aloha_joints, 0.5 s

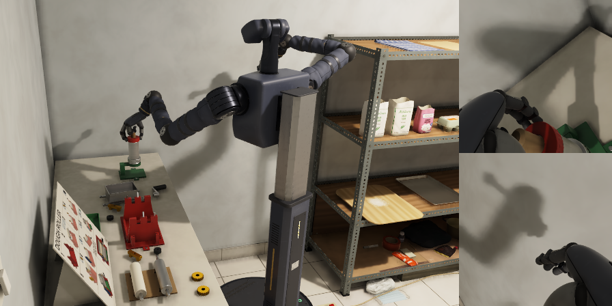R joints 17 112 -7 112 101 -57 22, 458 -438 447, 0 0 -100, 100 0 0, 96, tips 15 -12 123, 21 106 124, 4 106 125, -13 107 122, -28 104 102. L joints 51 9 -29 65 -9 -104 77, 672 248 194, -1 1 -100, -42 -91 0, 51, tips 16 -11 124, 24 -78 125, 6 -78 125, -9 -40 59, -21 -40 54. Torso joints 801. Base. Camera -1157 1358 961, 67 -64 -37, -68 -73 4
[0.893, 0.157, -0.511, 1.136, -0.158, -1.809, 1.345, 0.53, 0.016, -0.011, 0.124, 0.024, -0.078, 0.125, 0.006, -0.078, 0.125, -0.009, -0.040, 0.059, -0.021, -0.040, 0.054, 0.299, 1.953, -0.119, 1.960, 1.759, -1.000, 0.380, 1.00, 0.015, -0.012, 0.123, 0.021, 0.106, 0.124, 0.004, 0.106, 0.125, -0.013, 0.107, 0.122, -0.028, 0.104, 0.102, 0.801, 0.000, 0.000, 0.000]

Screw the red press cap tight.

[0.755, 0.433, -0.504, 1.438, 0.355, -1.387, 0.539, 0.38, 0.016, -0.036, 0.120, 0.023, -0.065, 0.124, 0.006, -0.065, 0.122, -0.010, -0.042, 0.056, -0.021, -0.042, 0.051, 0.303, 1.954, -0.120, 1.963, 1.760, -1.000, 0.381, 1.00, 0.015, -0.012, 0.123, 0.021, 0.106, 0.124, 0.004, 0.106, 0.125, -0.013, 0.107, 0.122, -0.028, 0.104, 0.102, 0.800, 0.000, 0.000, 0.000]
